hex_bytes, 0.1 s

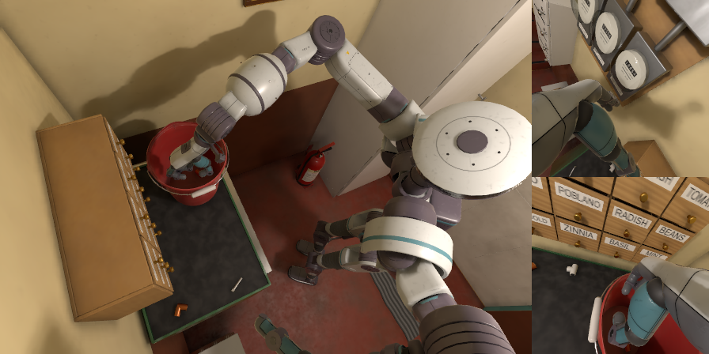R -127 910 417, 15 98 -11, -98 14 -15, 24, tips 24 27 133, 25 89 136, 9 54 92. L 49 463 -79, -80 49 34, 11 -44 89, 119, tips 21 14 152, 30 -130 154, 6 -130 154. Camera 1202, 12 90 42, 99 -13 0

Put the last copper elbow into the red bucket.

8FF7FA8A27A981D808CB28008008008008008008008008008008028027FF800800000800800800800800800800800800
